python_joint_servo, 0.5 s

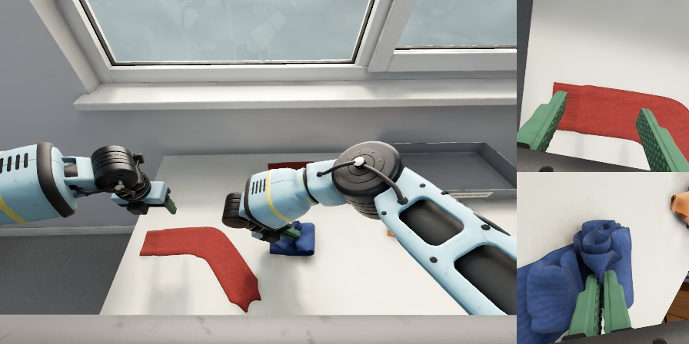R joints 100 -9 -131 70 88 -100 -97, 426 -107 801, -1 -77 -64, 0 -64 77, 5. L joints 99 57 -99 113 -111 72 -120, 464 280 880, 17 0 -99, 0 -100 0, 70. Torso joints 463. Base. Head 0 48. Camera 156 0 1379, 67 0 -74, 0 -100 0
right.servo_j([1.746, -0.156, -2.281, 1.229, 1.535, -1.739, -1.692])
right.gripper.move(0.005)
left.servo_j([1.732, 0.997, -1.721, 1.972, -1.930, 1.251, -2.095])
left.gripper.move(0.070)
torso.move(0.463)
base.move(0.000, 0.000, 0.000)
head.move(0.001, 0.837)

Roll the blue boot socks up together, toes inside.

right.servo_j([1.745, -0.161, -2.271, 1.229, 1.534, -1.741, -1.702])
right.gripper.move(0.021)
head.move(0.000, 0.836)
